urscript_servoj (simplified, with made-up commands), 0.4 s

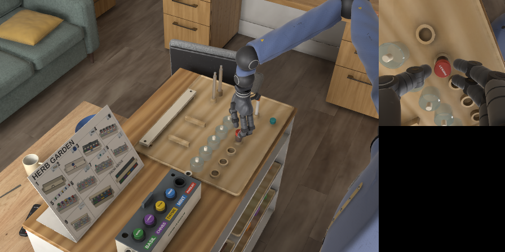R joints 116 55 -129 116 -69 6 2, 660 -382 87, -1 0 -100, -83 56 1, 36, tips 0 -29 177, 15 29 178, -15 29 178. Torso joints 666. Base. Camera 131 930 1407, 37 -63 -68, -86 -51 0
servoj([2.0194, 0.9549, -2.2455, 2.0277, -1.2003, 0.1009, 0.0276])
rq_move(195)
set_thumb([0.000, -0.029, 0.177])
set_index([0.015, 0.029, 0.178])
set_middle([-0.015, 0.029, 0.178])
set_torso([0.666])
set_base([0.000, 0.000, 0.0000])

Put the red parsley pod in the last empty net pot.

servoj([2.0015, 0.9551, -2.2460, 2.0255, -1.1886, 0.0844, 0.0267])
rq_move(238)
set_thumb([0.000, -0.021, 0.177])
set_index([0.015, 0.020, 0.178])
set_middle([-0.015, 0.022, 0.178])
set_base([0.000, 0.000, 0.0002])
